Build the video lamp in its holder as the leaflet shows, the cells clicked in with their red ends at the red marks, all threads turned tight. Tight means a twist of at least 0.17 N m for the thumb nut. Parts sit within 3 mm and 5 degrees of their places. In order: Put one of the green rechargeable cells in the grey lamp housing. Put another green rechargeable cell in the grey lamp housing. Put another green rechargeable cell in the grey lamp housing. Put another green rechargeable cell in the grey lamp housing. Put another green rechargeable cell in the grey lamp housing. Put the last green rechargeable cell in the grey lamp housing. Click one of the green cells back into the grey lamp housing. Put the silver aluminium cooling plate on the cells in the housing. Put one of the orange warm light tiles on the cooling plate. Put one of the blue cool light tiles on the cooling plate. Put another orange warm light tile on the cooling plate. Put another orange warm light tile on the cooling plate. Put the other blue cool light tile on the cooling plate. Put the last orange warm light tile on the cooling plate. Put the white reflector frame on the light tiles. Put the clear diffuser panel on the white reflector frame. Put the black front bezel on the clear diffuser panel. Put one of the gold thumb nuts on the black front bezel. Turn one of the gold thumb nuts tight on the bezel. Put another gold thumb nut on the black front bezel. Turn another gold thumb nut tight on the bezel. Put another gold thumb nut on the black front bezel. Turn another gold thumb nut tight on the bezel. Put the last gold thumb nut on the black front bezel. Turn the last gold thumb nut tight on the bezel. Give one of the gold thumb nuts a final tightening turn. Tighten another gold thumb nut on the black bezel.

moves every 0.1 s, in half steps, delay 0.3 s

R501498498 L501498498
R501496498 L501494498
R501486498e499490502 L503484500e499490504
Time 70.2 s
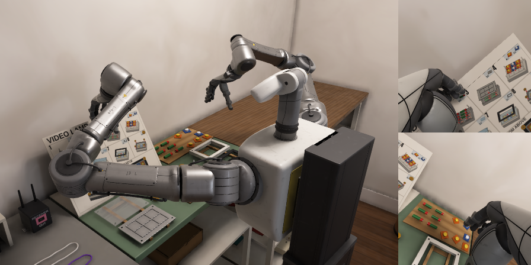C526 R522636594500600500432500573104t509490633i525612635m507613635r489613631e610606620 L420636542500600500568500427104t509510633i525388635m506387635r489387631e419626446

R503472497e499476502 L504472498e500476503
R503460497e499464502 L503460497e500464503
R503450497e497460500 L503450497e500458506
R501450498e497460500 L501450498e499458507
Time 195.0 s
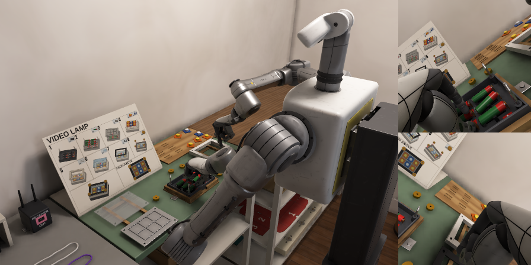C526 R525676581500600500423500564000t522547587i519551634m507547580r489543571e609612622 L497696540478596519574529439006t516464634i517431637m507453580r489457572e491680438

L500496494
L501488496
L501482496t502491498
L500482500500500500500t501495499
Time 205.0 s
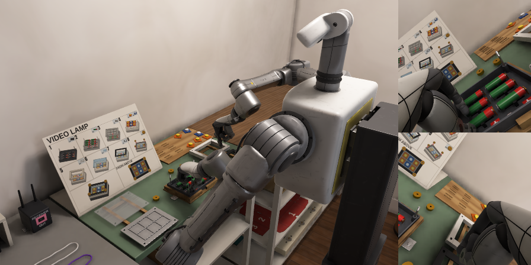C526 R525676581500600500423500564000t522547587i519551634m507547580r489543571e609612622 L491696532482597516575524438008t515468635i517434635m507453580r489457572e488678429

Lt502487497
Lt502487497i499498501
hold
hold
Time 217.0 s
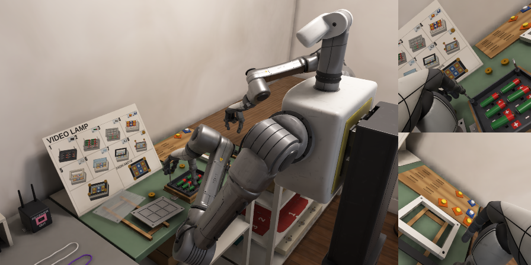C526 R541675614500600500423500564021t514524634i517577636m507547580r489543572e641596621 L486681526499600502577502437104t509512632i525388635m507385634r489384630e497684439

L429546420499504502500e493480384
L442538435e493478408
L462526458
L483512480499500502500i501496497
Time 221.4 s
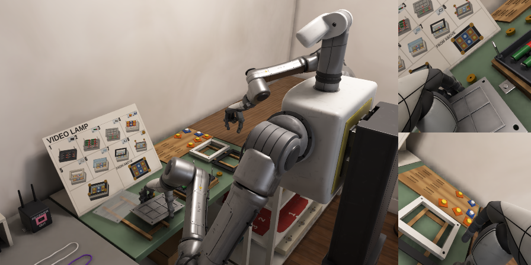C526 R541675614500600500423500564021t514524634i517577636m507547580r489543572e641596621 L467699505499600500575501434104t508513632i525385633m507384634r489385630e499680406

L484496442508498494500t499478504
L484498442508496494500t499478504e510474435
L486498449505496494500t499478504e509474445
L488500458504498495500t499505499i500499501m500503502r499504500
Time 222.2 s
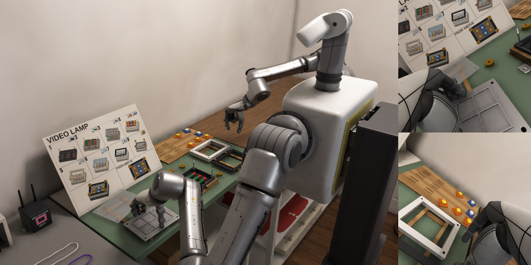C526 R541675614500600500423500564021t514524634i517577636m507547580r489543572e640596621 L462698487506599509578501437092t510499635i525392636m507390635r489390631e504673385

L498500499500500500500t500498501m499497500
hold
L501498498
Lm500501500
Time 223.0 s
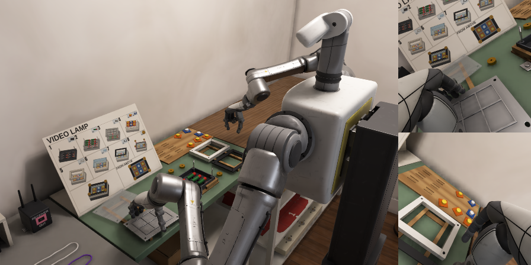C526 R541675614500600500423500564021t514524634i517577636m507547580r489543572e640596621 L461698487505599509578502437104t509511633i525387635m506386635r488386631e505673385

L498496506492508506500
L496496507489510509500
L496496507491508508500
L499500504495506506500
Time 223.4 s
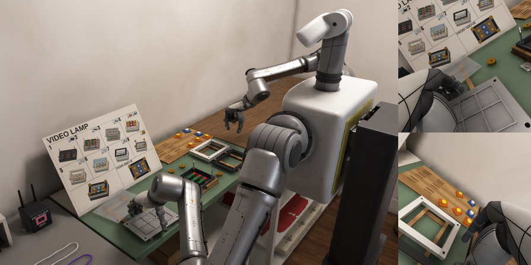C526 R541675614500600500423500564021t514524634i517577636m507547580r489543572e640596621 L461697487504600507576502435104t508517629i525381631m506380631r488380627e503672386

L500502500
L501508498
L501518498500500500500
L501524498
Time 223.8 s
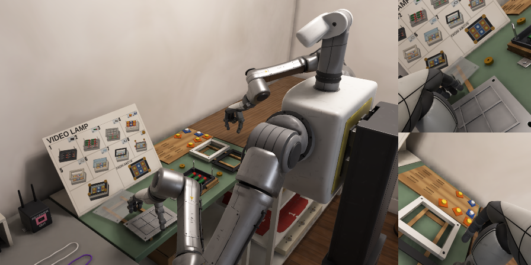C526 R541675614500600500423500564021t514524634i517577636m507547580r489543572e640596621 L460697489499600502573502431104t508518629i525380631m506379631r488379627e500672388

L501520498
L501510498
hold
L501500498
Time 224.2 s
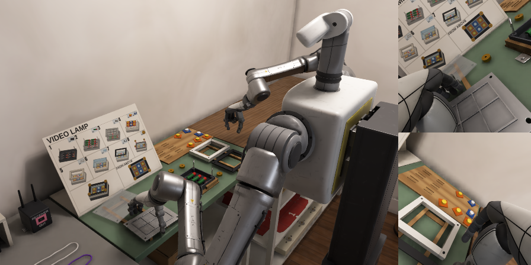C526 R541675614500600500423500564021t514524634i517577636m507547580r489543572e640596621 L460701489499600501573502431104t508518629i525380631m506379631r488379627e502673387

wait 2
Lt500496502i500503502m500504502r500504502
Lt501494503i500505503m500506503r500505503
Li500506503r500505503
Lt500499500i500502501m500500499r500505503
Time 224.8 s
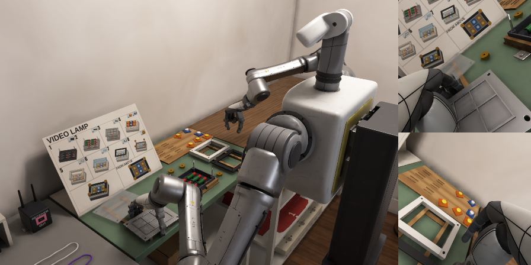C526 R541675614500600500423500564021t514524634i517577636m507547580r489543572e640596621 L460702489499600501573502431104t508518629i525380631m506379631r488379627e502673387

Lt500495501i500503501m500500499r500504502
Lt500489503i500506502m500502500r500503501
L501498498t500486503i500508502m500503501r500503501
Lt499487503
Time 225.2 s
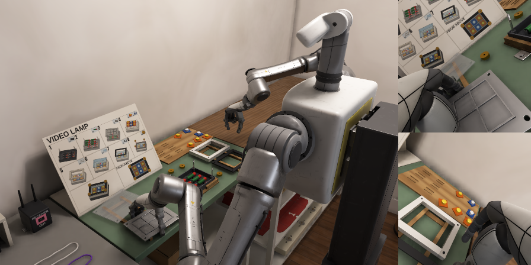C526 R541675614500600500423500564021t514524634i517577636m507547580r489543572e640596621 L460702489499600501573502431104t508515630i525383633m506384633r488385631e502673387

Lt500486503i499509503m500504501r500504501
Lt499487503
L500498497t499487503
Lt499486503
L500498494500498500500t499486503m500503501
L496500489500496500500t499486503
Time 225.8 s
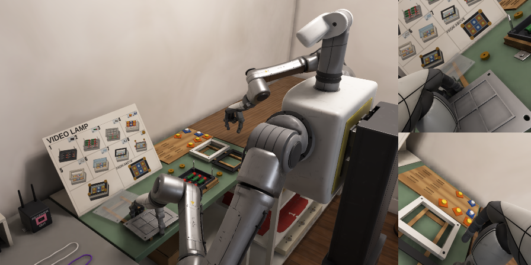C526 R541675614500600500423500564021t514524634i517577636m507547580r489543572e640596621 L460702489499600501573502431104t508514631i525384633m506385633r488385631e502673387

L493500484500494500500t499486503
L493500481500492500500t499486502
L494500482500492500500t499486502
L496500486t499487502
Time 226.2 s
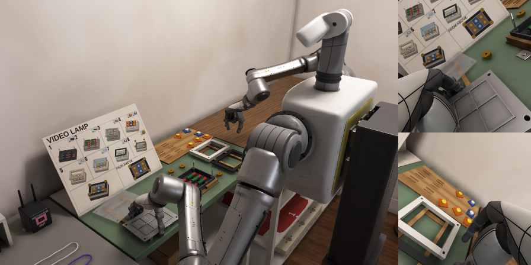C526 R541675614500600500423500564021t514524634i517577636m507547580r489543572e640596621 L459702487499600501574502433104t508514631i525384633m506385634r488385631e503673387

L498498490t499488502i500511503r500505501
L498498493500498500500t499489502m500505500
Lt499489502
Lt499488502
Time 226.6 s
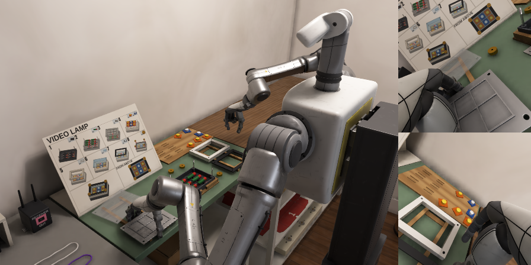C526 R541675614500600500423500564021t514524634i517577636m507547580r489543572e640596621 L458702484499600501577502436104t509512632i525383633m506384634r489384631e504672385

Lt499488502i499510503m500504501
Lt499493502i499505502m500502501r500502501
Lt500499500i500501500m500501500r500501500
Lt500501500i500500499m500500499r500499500
L501500498i500499499m500499499r500499499
Lt500500499m500498499r500498499
Lt500500499i500498499m500498499
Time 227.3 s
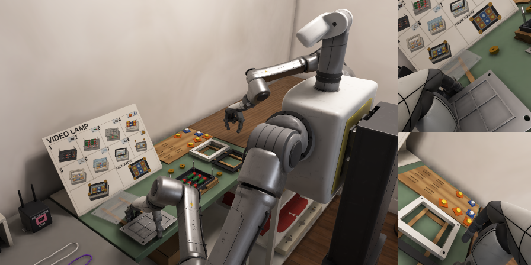C526 R541675614500600500423500564021t514524634i517577636m507547580r489543572e640596621 L458702484499600501577501436104t508514631i525383633m507384633r489385631e504672385

Lt500501499i500498499m500498499r500497498
Lt500502499r500498499
hold
Lr500499499
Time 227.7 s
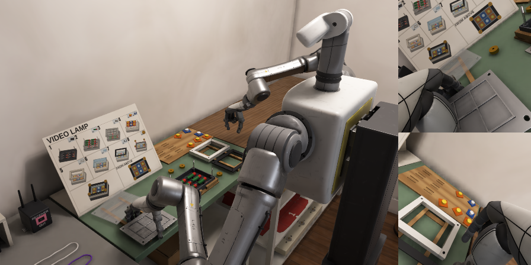C526 R541675614500600500423500564021t514524634i517577636m507547580r489543572e640596621 L458702484499600501577501436104t508515630i525382632m507382632r489383630e504672385

L503498503
L509500508500500503500r500498499
L511500512
L509502511m500499500r500499500
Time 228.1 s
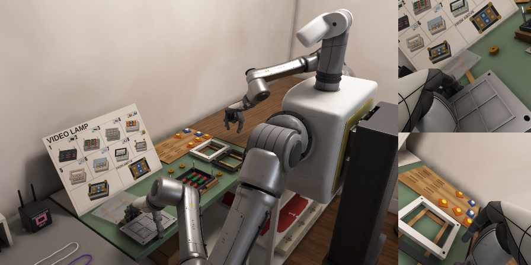C526 R541675614500600500423500564021t514524634i517577636m507547580r489543572e640596621 L458702484499600501577501436104t508517629i525381631m507381632r489381628e504673385

L508500506
L504500501500502500500r500501500
hold
hold
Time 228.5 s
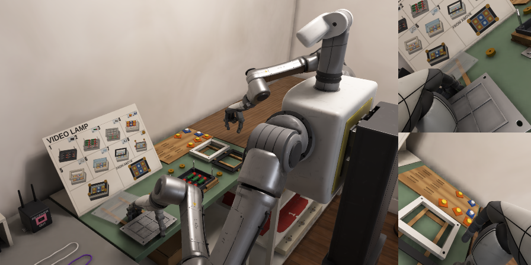C526 R541675614500600500423500564021t514524634i517577636m507547580r489543572e640596621 L460702487498600501577502436104t508517629i525381631m507381632r489379628e505674387

hold
Lt500497502i500504502m500503502r499504502
L501498498t500496503i500505503m500505503r499505503
Lt501495503i500505503m500505503r500505503
Lt500496500i500502500m500501499r500505502
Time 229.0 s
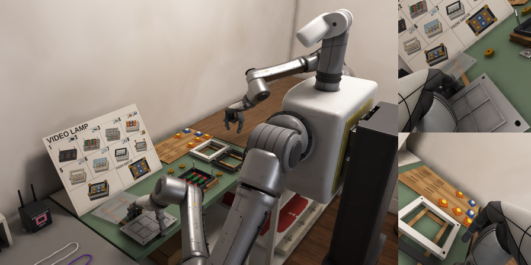C526 R541675614500600500423500564021t514524634i517577636m507547580r489543572e640596621 L460702487498600501577502436104t508516630i525381631m507381632r489381628e505674387

Lt500488502i499506501m500501499
Lt500482503i499509502m500504500
Lt500480504i499510503r500504501
Lt499481504i500511503m500505501
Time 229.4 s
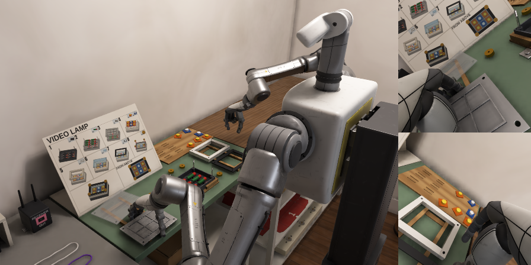C526 R541675614500600500423500564021t514524634i517577636m507547580r489543572e640596621 L460702487498600501577502436104t508514631i525384633m507385633r488385631e505674387

L501496498t499482503
L501492498t499482503
L501488498t499482503m500504500
L501484498t499482503r500505501
L501484498t499483502
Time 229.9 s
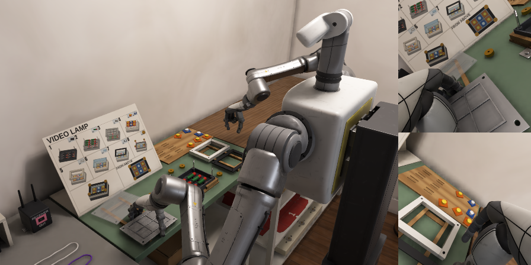C526 R541675614500600500423500564021t514524634i517577636m507547580r489543572e640596621 L460702487498600501577502436104t509512631i525384633m507385634r488385631e505674387

Lt499483502
L501494498t498484502m500506501
Lt498485502i499514504
Lt498491501i499509503m500504501r500504501
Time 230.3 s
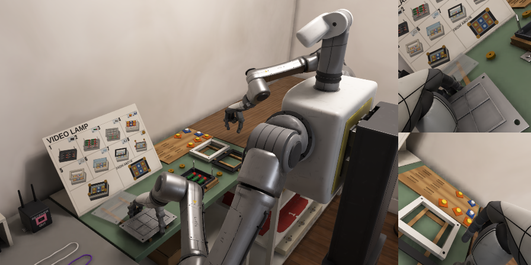C526 R541675614500600500423500564021t514524634i517577636m507547580r489543572e640596621 L460700487498600501577502436104t509511632i525383632m507384633r488384630e504674388

L501492498t498496500i500506502m500502500r500503501
L501478498t498499499i500505501
L505456507t497498500i500506502r500504501
L516430521t497491502i499509503m500505501r500505501
L532422545t498483503i499512503m500506501r500505501
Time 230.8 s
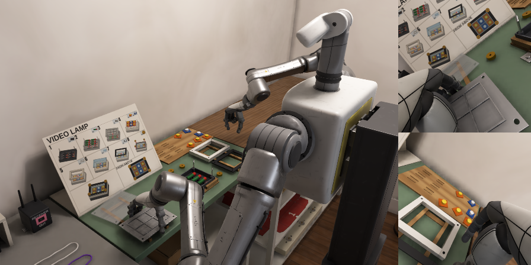C526 R541675614500600500423500564021t514524634i517577636m507547580r489543572e640596621 L460698487498600501577502436104t509511632i525382632m507383633r488383630e503673388

L554434579t498481503i500510503m500504501r500503501
L570454606498500499500t498480503i500510503m500504501e461530645
L581478621498498499500t498481503i500511503m500505501r500504501e480530658
L586492625t497483503i499513504m500507501r500506501e500528659
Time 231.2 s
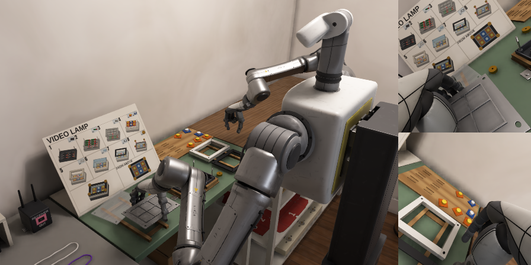C526 R541675614500600500423500564021t514524634i517577636m507547580r489543572e640596621 L465685494498600502577503436104t508513631i525385633m507386633r488385630e494676402

L588496626500500497500t497483503e513522655
L581496618t497483503m500506501e521510640
L570498600t497482503r500504501e523502613
L552504572t497481503i499511503e521502578
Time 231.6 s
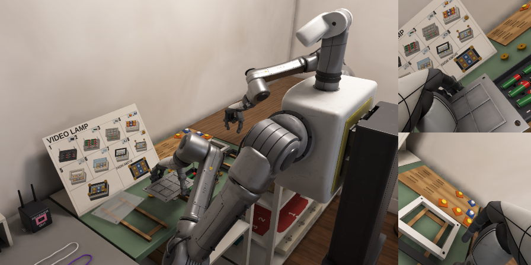C526 R541675614500600500423500564021t514524634i517577636m507547580r489543572e640596621 L481681520498600501577502437104t509512631i525384633m507385634r489385630e493681435

L529514540t497481503
L513516516t497482503
L504508501t497482503
Lt497482502
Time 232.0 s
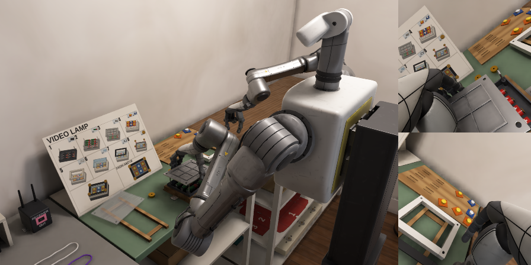C526 R541675614500600500423500564021t514524634i517577636m507547580r489543572e640596621 L495682539499600500578501437104t508513631i525384633m507385634r489385630e498682453

Lt497482502
Lt497482502
L500498500t497484502i500513503r501506502
L499498504501500498500t496490501i500509502m500504500r500504501
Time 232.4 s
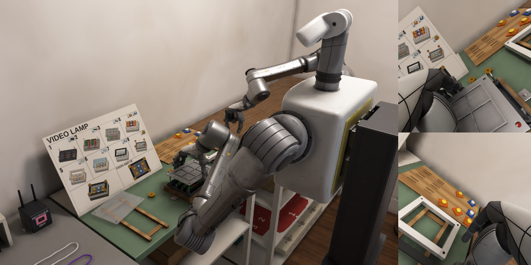C526 R541675614500600500423500564021t514524634i517577636m507547580r489543572e640596621 L496684541499600500577501437104t509512632i525384633m507385634r488384630e498682453

L500498513504500498500t496494500i500507502m500503500r500504501
L500502518505500497500t497497500i500506502
L499504520505500497500t498498500i500505502m499502501r500503501
L500506516505500497500t497494501i499508503m499504501r500505501
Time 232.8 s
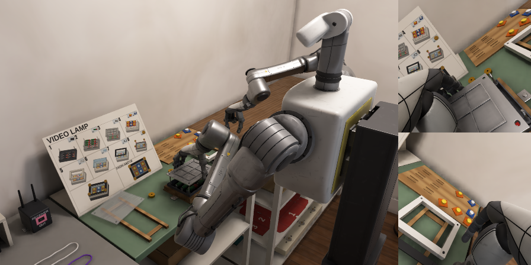C526 R541675614500600500423500564021t514524634i517577636m507547580r489543572e640596621 L495684542500600501577501437104t509511632i526383632m507384634r489383630e499682453

L501504508t497485503i499511503m500506501r500505501
L500502503t498481503i499512503
L501502498t498480504m500506501
L501504496t498480503i500511503
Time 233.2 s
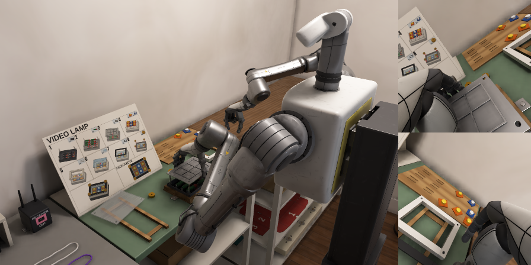C526 R541675614500600500423500564021t514524634i517577636m507547580r489543572e640596621 L495686546502600504577501437104t508514631i525384633m506385634r489385630e499683454

L501506496t498480503
L500504497t498480503
L500502497t497482503i499513504r500505502
Lt497482503
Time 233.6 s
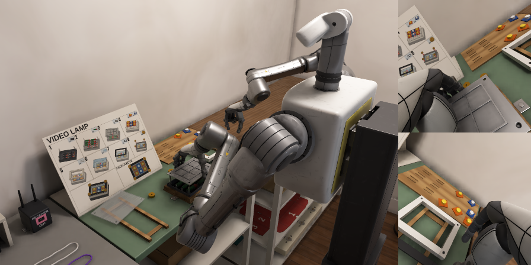C526 R541675614500600500423500564021t514524634i517577636m507547580r489543572e640596621 L495687547502600505577501437104t508513631i526385633m507386634r489385630e500683454

Lt497482503r500506502
Lt497487502i499509502m500504500r500505501
Lt497491501i499507502m500503500
L500498497t497492501i500506502
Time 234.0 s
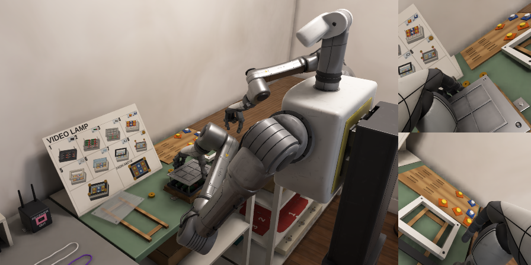C526 R541675614500600500423500564021t514524634i517577636m507547580r489543572e640596621 L495688547502600505577501437104t508513632i526384633m507385634r489385631e500683453

Lt497486502i500511503m500506501r500506502
L500502497t497483503i499514504m500507501
L500508497t497482503r500507502
L500514497t497481503r500507502
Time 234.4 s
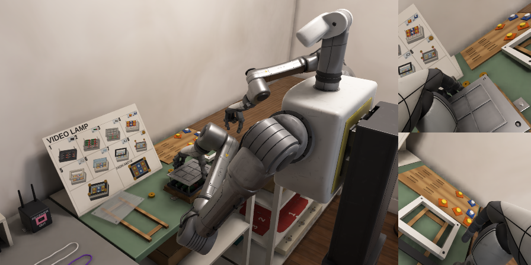C526 R541675614500600500423500564021t514524634i517577636m507547580r489543572e640596621 L495688547502600505577501437104t509512632i526384633m507385634r489384630e500683453

L500518497t497480503
L500520497t497480503
L501520496t497481503r500507502
L503518497t497481503
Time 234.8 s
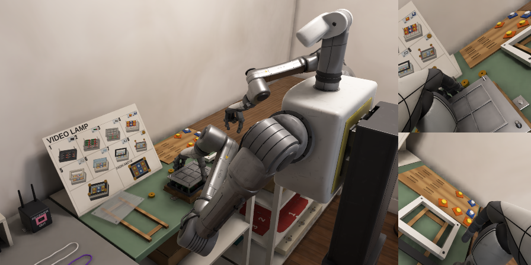C526 R541675614500600500423500564021t514524634i517577636m507547580r489543572e640596621 L495691547502600505577501437104t508513631i525385633m507386634r489385631e501684452

L501516498t497481503e496500492
L500512497t497481503i500512503
L500506497t497487502i500509502m500504500r500506501
Lt496491501i500507502m500503500r500505501
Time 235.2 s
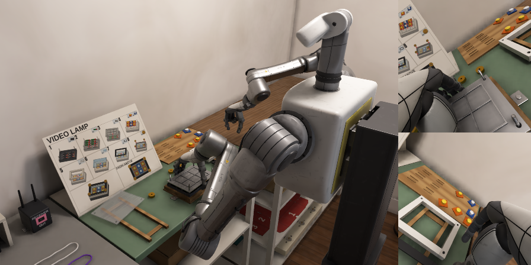C526 R541675614500600500423500564021t514524634i517577636m507547580r489543572e640596621 L495696547502600505577501437104t508513632i525385633m507385634r489385631e501684449

L503500497t497494501i500505502m500502500r500504501
Lt498496500i500504501r500504501
Lt498497500i500504501m500502500r500503501
L500498497t498493502i499506502m500504501r500505501
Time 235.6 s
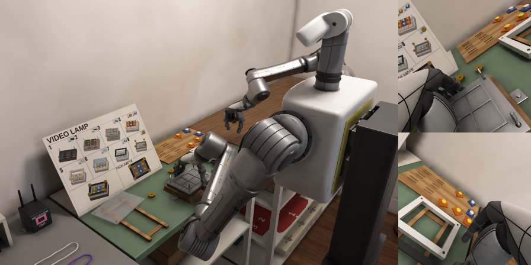C526 R541675614500600500423500564021t514524634i517577636m507547580r489543572e640596621 L495697547502600505577501437104t508513632i526384633m507384634r489385631e501684449

R494498498500504500500 Lt499496501i500504501m500502500r500503501
R484498500500510500500 Lt500499500i500500501m500500501r500501500
R458502504500524500500 L500496497t500499500i500498499m500499499r500499500
R417512509500548500500 L500496497t500500499m500498499r500498499
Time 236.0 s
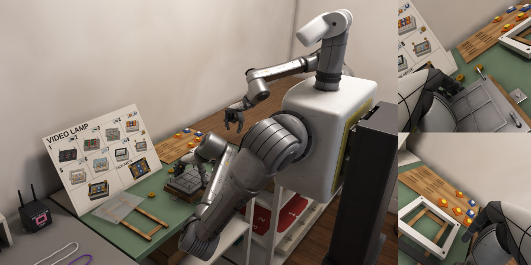C526 R540675614500600500424500564021t514524634i517577636m507547580r489543572e640596621 L495697547502600505577501437104t508515631i525385633m507385634r489385631e501684449

R382528513501570498500 L498490496i500499499r500498499
R362544518503582500500 L494478492t500501499i500497498m500498499r500498499
R361554516503584500500 L481454482t500504497i500492494m500495497r500495497
R368556514503580500500 L464426462t499505497i500488493m500495497r500493495
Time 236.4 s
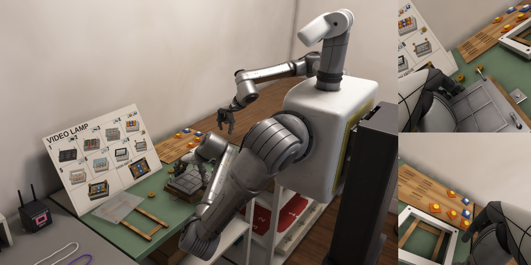C526 R525678617500600498448501585021t514524634i517577636m507547580r489543572e619607623 L495696546502600505577501437104t508515630i525384634m507383633r489383630e501684449

R393546509504566501500 L442412438497500500500i500494496r500495496e450476484
R433530502504542501500 L420418415i500499499e438470459
R469514500504520501500 L402440399
R490504499503508500500 L394468390497500503500
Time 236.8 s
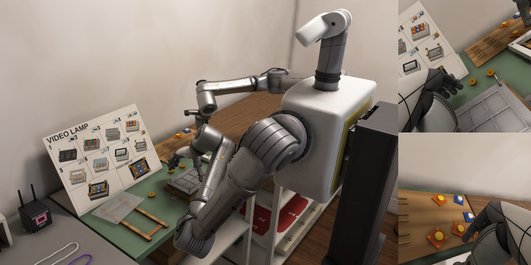C526 R498690621500600498502502600021t514524634i517577636m507547580r489543572e582622614 L488683539502600504577501437104t508520627i525375628m507378630r488377626e495681448

R498500499 L389488386
L388498385496500502500
L390500389496500502500
L393498394
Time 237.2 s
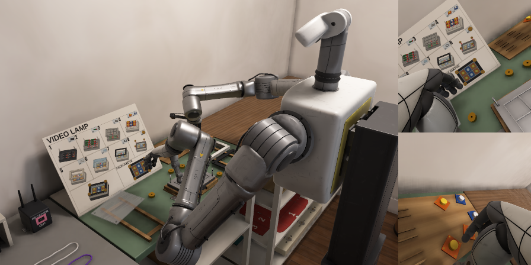C526 R494692621500600500511500599021t514524634i517577636m507547580r489543572e575623610 L465675517502600503577501436104t508520627i525377629m507378630r488377625e486676427

L407498406497500503500
L428498424
L450498448
L473498472
